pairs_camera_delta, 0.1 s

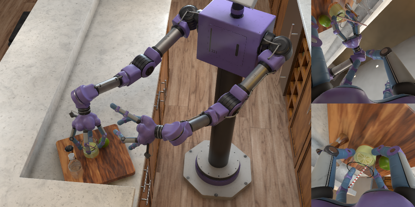R -326 210 1907, 7 92 38, 100 -9 3, 73, tips 0 -46 178, 48 0 178, 0 47 178, -52 0 179. L -163 107 1714, -93 -7 36, -30 72 -62, 30, tips 0 25 179, 146 0 158, 0 -25 179, -144 0 160. Camera 1605, -4 -69 -72

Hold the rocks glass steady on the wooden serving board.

R: position x=-16 y=-7 z=+8 rotation rx=-0.1 ry=+4.5 rz=+4.8 grip=-15 thumb thumb_x=+0 thumb_y=+8 thumb_z=-2 index index_x=-12 index_y=+0 index_z=-4 middle middle_x=+0 middle_y=-12 middle_z=-4 ring ring_x=+14 ring_y=+0 ring_z=-4 | L: position x=+0 y=+0 z=+0 grip=+1 thumb thumb_x=+0 thumb_y=+1 thumb_z=+0 middle middle_x=+0 middle_y=+0 middle_z=+0 ring ring_x=-3 ring_y=+0 ring_z=-3
